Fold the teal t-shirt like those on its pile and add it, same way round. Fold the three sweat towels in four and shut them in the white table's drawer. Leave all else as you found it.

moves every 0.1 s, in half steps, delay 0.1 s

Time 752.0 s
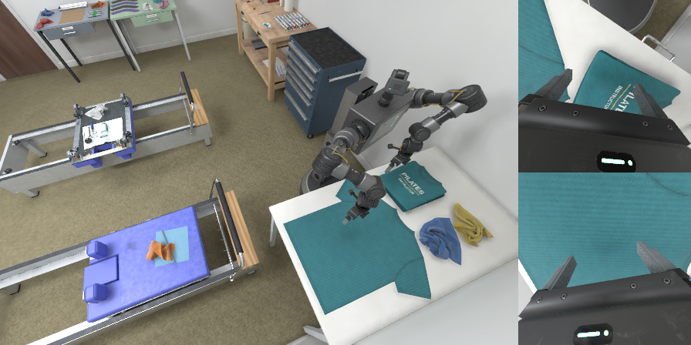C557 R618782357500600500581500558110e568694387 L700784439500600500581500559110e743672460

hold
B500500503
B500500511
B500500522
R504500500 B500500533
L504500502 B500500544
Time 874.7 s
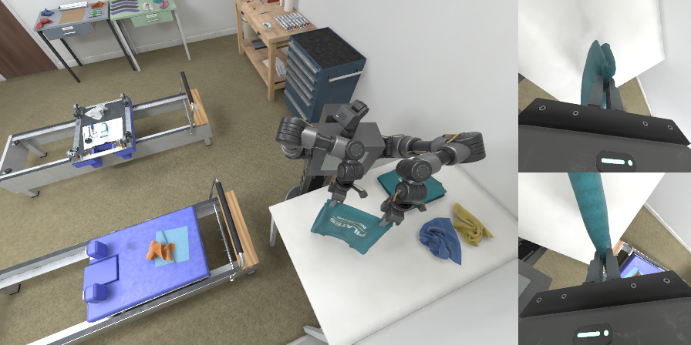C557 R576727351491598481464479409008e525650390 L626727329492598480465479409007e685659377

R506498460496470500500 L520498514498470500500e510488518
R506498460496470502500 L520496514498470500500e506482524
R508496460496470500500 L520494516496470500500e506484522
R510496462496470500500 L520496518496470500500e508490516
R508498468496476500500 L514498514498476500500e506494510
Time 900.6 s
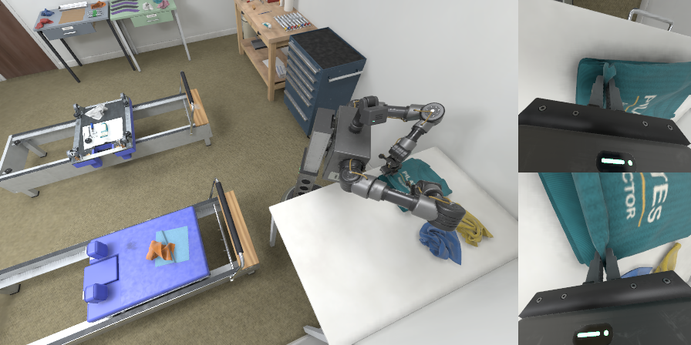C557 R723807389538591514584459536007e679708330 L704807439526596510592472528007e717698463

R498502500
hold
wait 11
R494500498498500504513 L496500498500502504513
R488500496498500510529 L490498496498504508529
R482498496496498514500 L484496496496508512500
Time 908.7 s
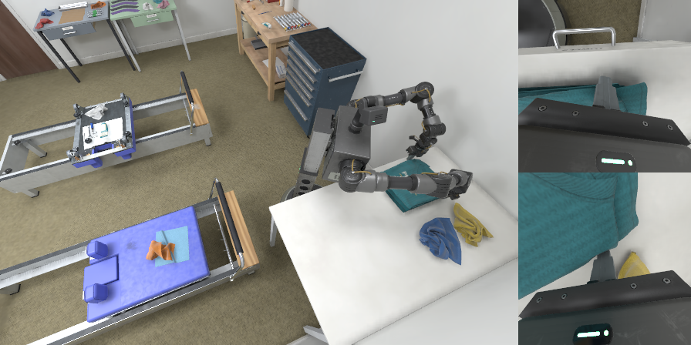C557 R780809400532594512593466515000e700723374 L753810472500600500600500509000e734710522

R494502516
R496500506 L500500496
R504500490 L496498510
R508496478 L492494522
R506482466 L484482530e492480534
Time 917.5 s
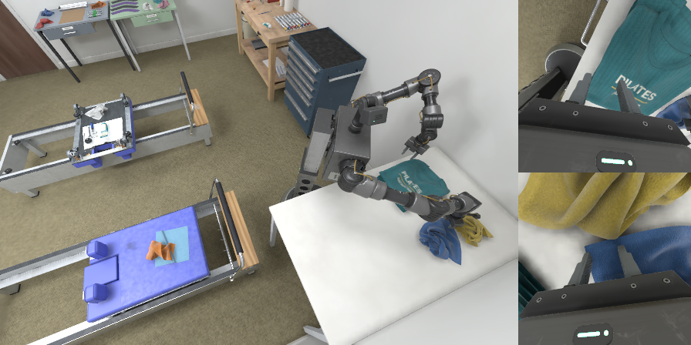C557 R775819361535594497493500400048e694737350 L728779457500600500564500423047e725685514

R500502500
R500504500
R502506500
R502506500500500500492
hold
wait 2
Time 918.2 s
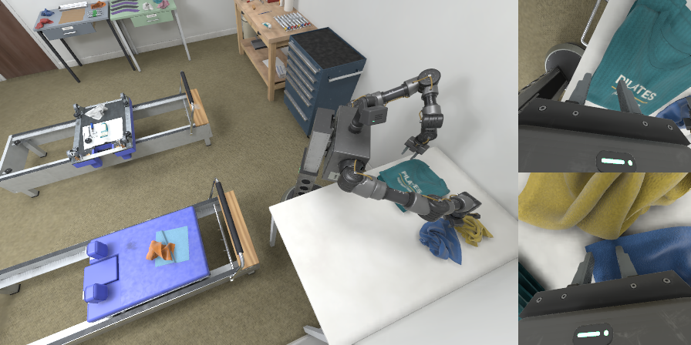C557 R775819361535594497493500400040e694737350 L728779457500600500564500423047e725685514

R500506500500500500495
hold
R500508500500500500494
hold
R500508500500500502495
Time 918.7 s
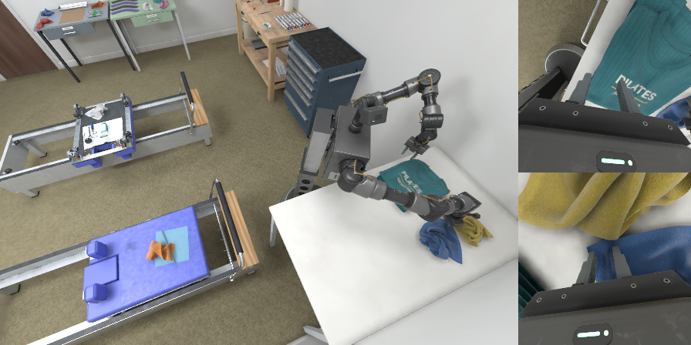C557 R775819361535594497493500400029e694737350 L727779457500600500564500423047e725685514

hold
R500508500500500500493
hold
R500508498502500500495
hold
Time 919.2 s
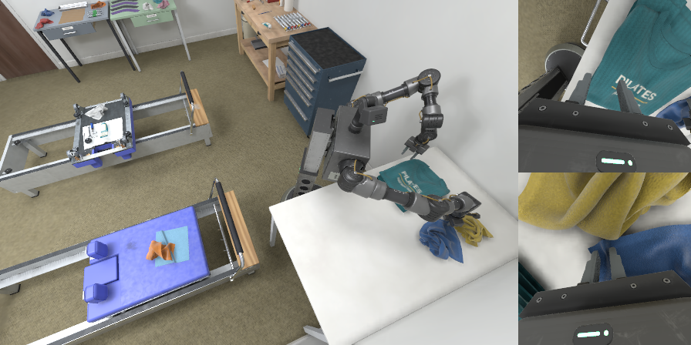C557 R776819361535594497493500400014e694737350 L727779457500600500564500423047e725685514

R500508498500500502494
hold
hold
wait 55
R498494500
R494474500
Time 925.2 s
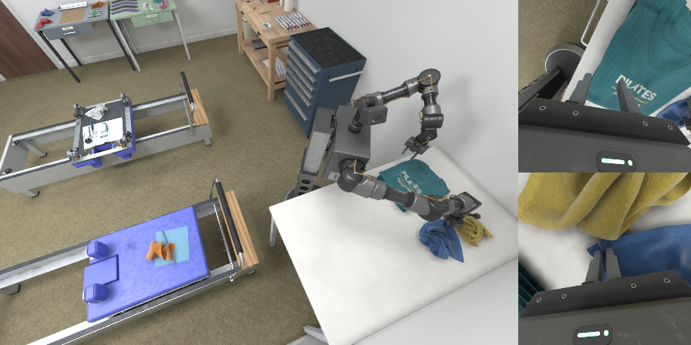C557 R776819361535594498493500400009e694737350 L727779457500600500564500423047e725685514

R486448498502504502495
R478430496502506502500
R468424496502508502500
R462426496504508504500
R460428494504510504500
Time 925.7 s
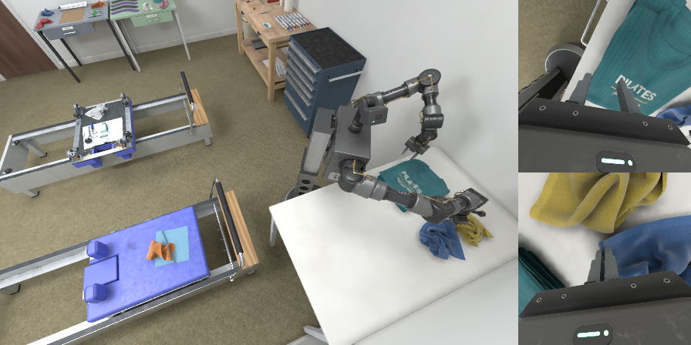C557 R771806361533594497489501401004e691728344 L728779457500600500564500423047e725685514

R462430494504510504500
R460428494504516504500
R458428494506524504500e476442478
R458428494508530504500e472428482
R458432494508530504500e470426486
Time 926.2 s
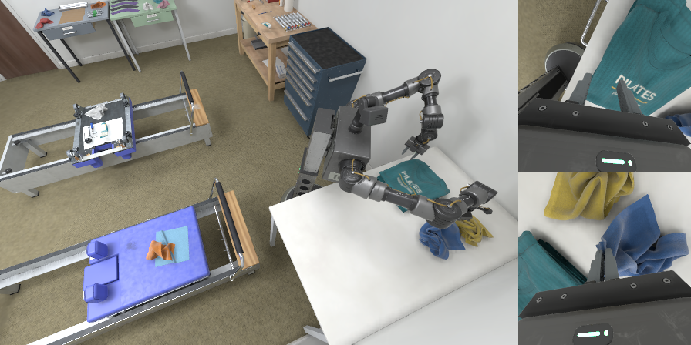C557 R761787359531595497477505403004e685716336 L728779457500600500564500423047e725685514

R458432494508530502500e468428488
R456432494508530502500e466428490
R456432494508532504500e464428494
R456432494508532504500e464428500
R456430496508532504500e460428502
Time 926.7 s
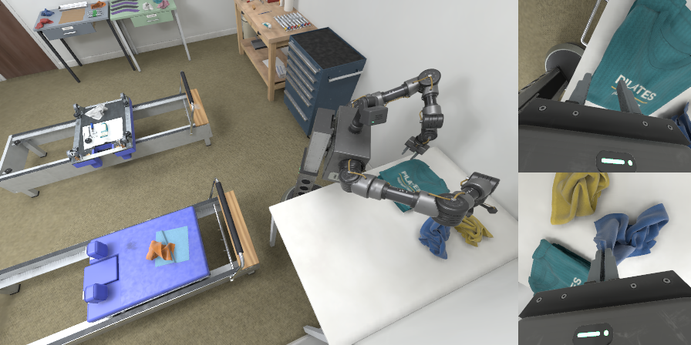C557 R750769357528596496451511413004e677697332 L728779457500600500564500423047e725685514

R456430498508532504500e458428506
R458430500508534504500e460430512
R462428502508536502500e462438514
R466432506508536502500e464444518
R468436508508536502500e468448522
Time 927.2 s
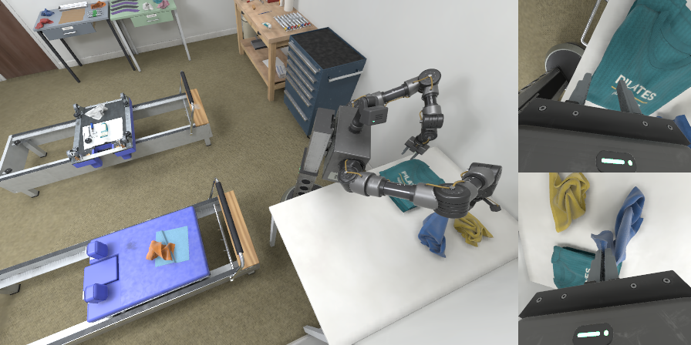C557 R739751357525597496428515433004e666679334 L728779457500600500564500423047e725685514

R470440512508536502500e470448526
R470440514508536502500e470452526
R470440518508538502500e470452530
R470442520508538502500e472458528
R470442522508536502500e474460530
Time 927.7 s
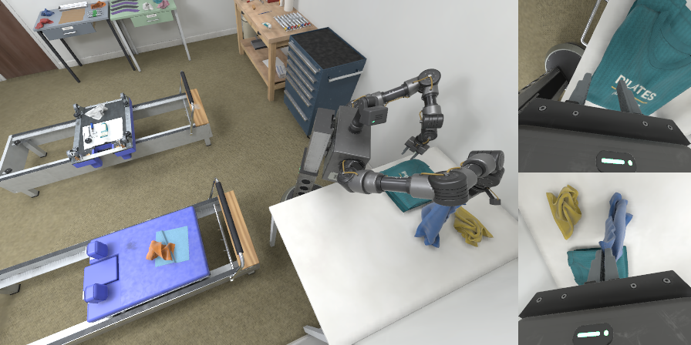C557 R731737359522597495411518458004e657666340 L728779457500600500564500423047e725685514

R472446524508536502500e472462532
R472446528508536502500e476464534
R472446530506536502500e476466536
R474448532506538502500e476466540
R476452532508536502500e480472538
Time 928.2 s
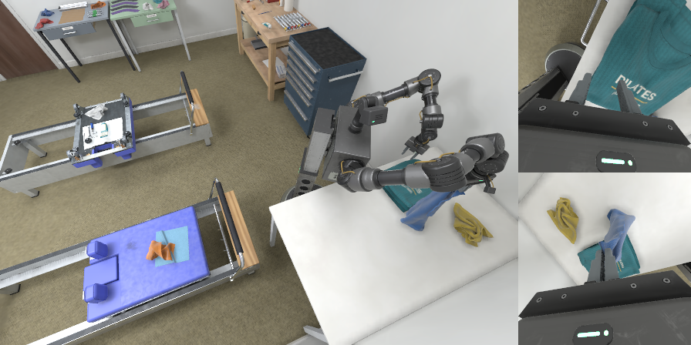C557 R723721366519598495402518493004e650656348 L728779457500600500564500423047e725685514

R482460528506530502500e486480530
R488470522504522500500e488484524
R494484512502512500500e492490516
Re496496506
hold
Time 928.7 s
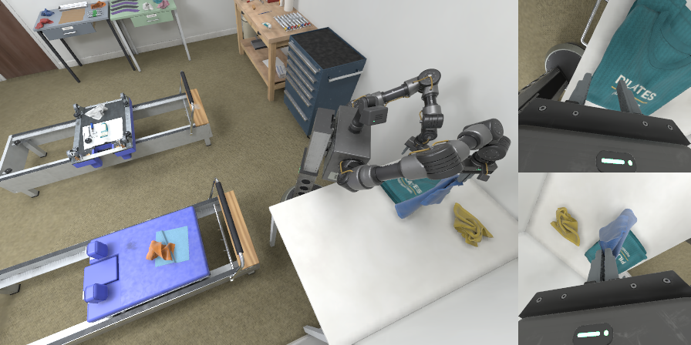C557 R719712372517598495403518517004e646651356 L728779457500600500564500423047e725685514

hold
hold
hold
hold
hold
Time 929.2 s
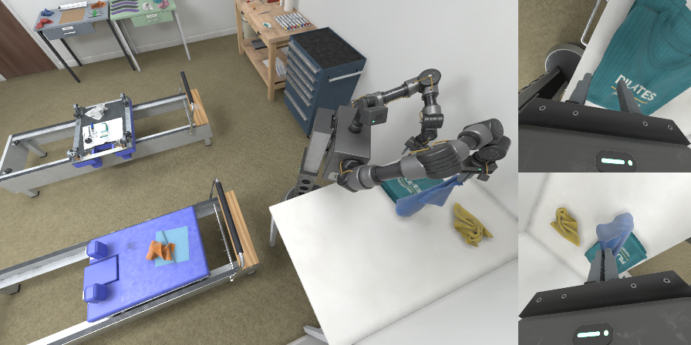C557 R719712372517598495403517517004e646651356 L728779457500600500564500423047e725685514

hold
hold
hold
hold
hold
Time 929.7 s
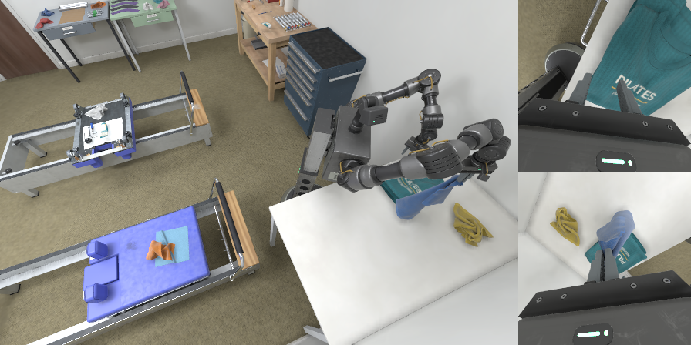C557 R719712372517598495403517517004e646651356 L728779457500600500564500423047e725685514

hold
hold
hold
hold
hold
